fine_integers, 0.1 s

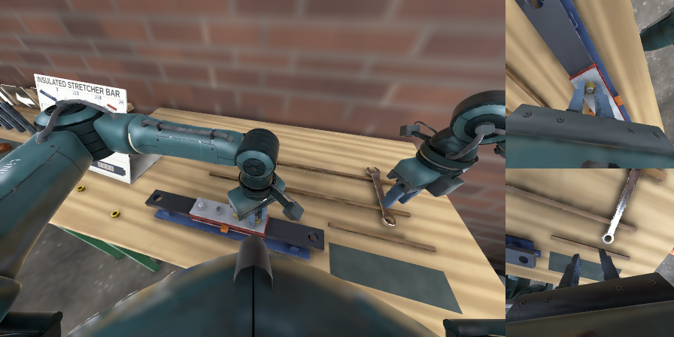R 330 -330 127, 0 0 -100, 26 -97 0, 34. L 313 -7 75, 0 0 -100, -53 85 0, 19. Base. Head 0 46. Camera 110 0 457, 70 0 -72, 0 -100 0
33041,-32965,12701,-31142,-4070,-37,3401,31330,-748,7457,-8709,30155,47,1908,0,0,0,22,8006

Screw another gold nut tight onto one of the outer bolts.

33070,-32942,12712,-31141,-4069,-38,3401,31370,-800,7460,-8661,30169,14,0,8,-3,-1,29,8004
